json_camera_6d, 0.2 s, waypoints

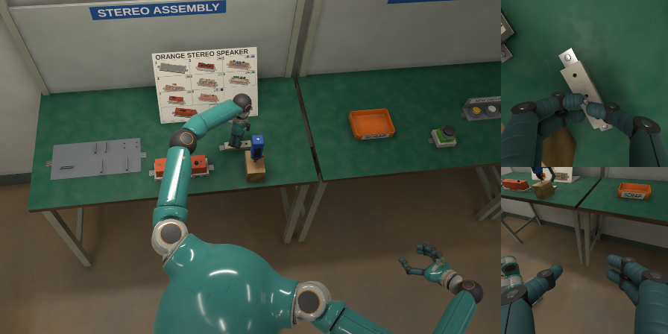R 553 304 1559, -45 -31 84, 85 -42 30, 62, tips 0 -40 145, 12 39 147, -12 39 147. L -52 -99 1877, -9 59 80, 38 -73 58, 1, tips 0 11 129, 12 -9 131, -12 -6 130. Base. Camera 1591, 5 -51 -86
{"right": {"position": [0.553, 0.304, 1.559], "rotation": [-0.263, -0.851, -0.454, 0.853, -0.425, 0.303], "gripper": 0.062, "thumb": [0.000, -0.040, 0.145], "index": [0.012, 0.039, 0.147], "middle": [-0.012, 0.039, 0.147]}, "left": {"position": [-0.052, -0.099, 1.877], "rotation": [-0.922, -0.353, 0.159, 0.377, -0.725, 0.576], "gripper": 0.001, "thumb": [0.000, 0.011, 0.129], "index": [0.012, -0.009, 0.131], "middle": [-0.012, -0.006, 0.130]}, "base": [0.000, 0.000, 0.000]}

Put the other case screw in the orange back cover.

{"right": {"position": [0.553, 0.304, 1.559], "rotation": [-0.263, -0.851, -0.454, 0.853, -0.425, 0.303], "gripper": 0.062, "thumb": [0.000, -0.040, 0.145], "index": [0.012, 0.039, 0.147], "middle": [-0.012, 0.039, 0.147]}, "left": {"position": [-0.052, -0.101, 1.874], "rotation": [-0.922, -0.353, 0.159, 0.377, -0.725, 0.577], "gripper": 0.000, "thumb": [0.000, 0.009, 0.129], "index": [0.012, -0.005, 0.129], "middle": [-0.012, -0.006, 0.130]}, "base": [0.000, 0.000, 0.000]}
